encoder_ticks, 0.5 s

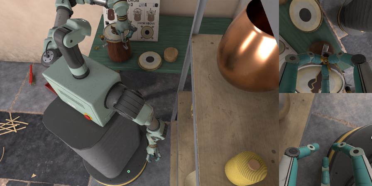R joints 17 20 -108 39 -135 47 117, 88 -314 333, -34 -25 -91, -28 95 -15, 36, tips 0 -26 146, 22 13 147, -22 13 147. L joints 112 33 -109 105 -103 95 -115, 480 149 991, 0 0 -100, -90 -44 0, 15, tips 0 15 133, 13 -8 133, -13 -8 133. Torso joints 337. Base. Camera -223 -482 1839, 42 33 -85, 56 -83 -4
2240,2273,815,2494,514,2581,3381,36,0,-26,146,22,13,147,-22,13,147,3321,2424,810,3242,880,3128,740,15,0,15,133,13,-8,133,-13,-8,133,337,0,0,2048

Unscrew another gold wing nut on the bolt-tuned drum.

2240,2273,814,2494,514,2581,3381,36,0,-26,147,23,13,147,-22,13,147,3308,2430,825,3238,863,3144,1001,0,0,7,126,-1,1,122,1,0,122,337,0,0,2048
